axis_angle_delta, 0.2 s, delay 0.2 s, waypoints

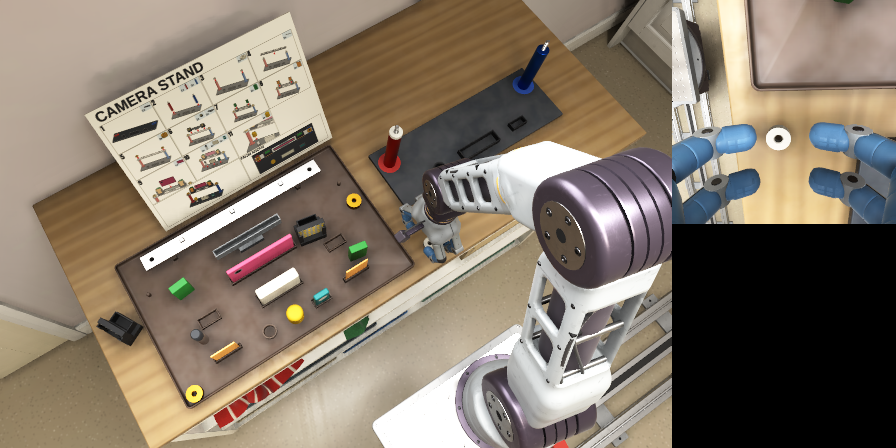R 613 -74 57, 0 0 -100, 100 1 0, 35, tips 19 -26 130, 18 25 131, -18 26 130, -18 -26 131. Camera 418 272 1097, 29 -19 -94, -54 -84 0

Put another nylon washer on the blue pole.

position: -0.4 0.1 -1.0; rotation: -0.37 0.92 -0.11 0.2; gripper: 3.6; thumb: 0.0 0.1 0.0; index: 0.0 0.1 0.0; middle: 0.0 0.0 0.0; ring: 0.0 0.0 0.0
